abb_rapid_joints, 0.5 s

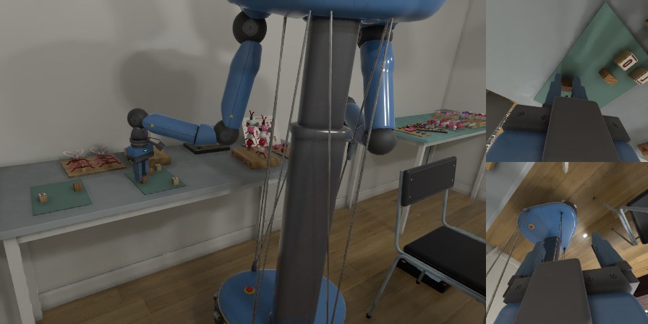R joints 0 -35 142 0 -107 0, 219 -216 93, 0 0 -100, 0 -100 0, 94. L joints 87 4 99 0 -103 -29, 98 595 30, 0 0 -100, 85 -52 0, 23. Torso joints 692. Base. Camera -1047 325 512, 94 -10 -34, -8 -100 6
T_ROB_R: MoveAbsJ [0.1,-34.5,141.9,0.1,-107.3,-0.1], vmax, fine, tool0;
T_ROB_R: g_MoveTo 94.0;
T_ROB_L: MoveAbsJ [87.3,4.1,99.1,0.1,-103.4,-28.7], vmax, fine, tool0;
T_ROB_L: g_MoveTo 23.0;
Set_torso [692.3];
Set_base [0.0,0.0,0.0];

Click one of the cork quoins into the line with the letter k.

T_ROB_R: MoveAbsJ [0.3,-34.5,141.9,0.1,-107.3,-0.2], vmax, fine, tool0;
T_ROB_L: MoveAbsJ [85.0,3.7,106.6,0.0,-109.6,-24.2], vmax, fine, tool0;
T_ROB_L: g_MoveTo 14.1;
Set_base [0.0,-0.1,0.0];
